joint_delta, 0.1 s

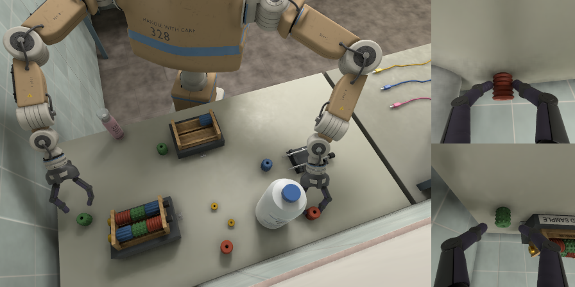R joints 87 27 -119 59 -16 5 12, 655 -223 65, 61 36 -71, -51 86 0, 56, tips 0 -37 146, 0 36 147. L joints 74 72 -107 90 -15 -26 21, 500 546 25, 68 19 -71, -27 96 0, 33, tips 0 25 146, 0 -25 146. Torso joints 538. Base. Camera 736 260 882, -44 -9 -90, -21 98 0

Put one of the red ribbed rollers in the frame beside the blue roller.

R500500500500500500500501t500500500i500500500 L500500500500500500500484t500488497i500516495 B500500500
